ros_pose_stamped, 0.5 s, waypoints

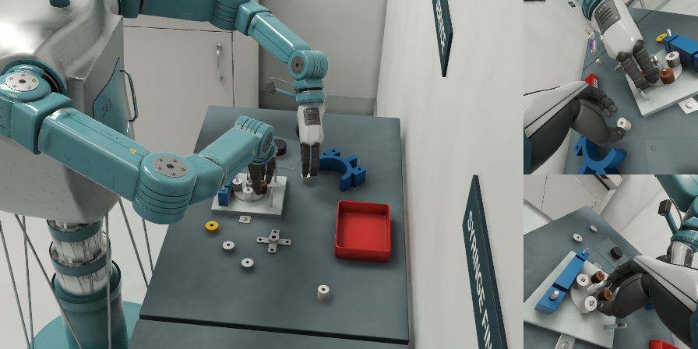R 446 1 43, 1 0 -100, 20 98 0, 28, tips 15 25 124, 24 69 126, 7 68 125. L 539 71 49, 0 0 -100, -26 97 0, 31, tips 15 -24 124, 23 -70 125, 7 -70 125. Base. Camera 600 -1296 1062, -9 79 -61, 99 12 0
right_pose: {position: {x: 0.4458, y: 0.0014, z: 0.0428}, orientation: {x: 0.099, y: 0.995, z: 0.002, w: 0.003}}
right_gripper: {position: 0.0281}
right_thumb: {thumb_x: 0.0151, thumb_y: 0.0253, thumb_z: 0.1242}
right_index: {index_x: 0.0236, index_y: 0.0688, index_z: 0.1256}
right_middle: {middle_x: 0.0071, middle_y: 0.0680, middle_z: 0.1255}
left_pose: {position: {x: 0.5394, y: 0.0713, z: 0.0492}, orientation: {x: 0.131, y: -0.991, z: 0.000, w: 0.001}}
left_gripper: {position: 0.0312}
left_thumb: {thumb_x: 0.0147, thumb_y: -0.0236, thumb_z: 0.1240}
left_index: {index_x: 0.0234, index_y: -0.0699, index_z: 0.1254}
left_middle: {middle_x: 0.0066, middle_y: -0.0697, middle_z: 0.1252}
base: {forward: 0.0000, left: 0.0000, turn_left: 0.000}

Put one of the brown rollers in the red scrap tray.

right_pose: {position: {x: 0.4478, y: 0.0009, z: 0.0427}, orientation: {x: 0.103, y: 0.995, z: -0.001, w: 0.001}}
right_gripper: {position: 0.0149}
right_thumb: {thumb_x: 0.0151, thumb_y: 0.0284, thumb_z: 0.1244}
right_index: {index_x: 0.0237, index_y: 0.0588, index_z: 0.1257}
right_middle: {middle_x: 0.0067, middle_y: 0.0582, middle_z: 0.1255}
left_pose: {position: {x: 0.5399, y: 0.0712, z: 0.0493}, orientation: {x: 0.131, y: -0.991, z: 0.000, w: 0.001}}
left_gripper: {position: 0.0319}
left_thumb: {thumb_x: 0.0153, thumb_y: -0.0241, thumb_z: 0.1240}
left_index: {index_x: 0.0234, index_y: -0.0704, index_z: 0.1252}
left_middle: {middle_x: 0.0066, middle_y: -0.0701, middle_z: 0.1259}
base: {forward: 0.0006, left: 0.0000, turn_left: 0.000}
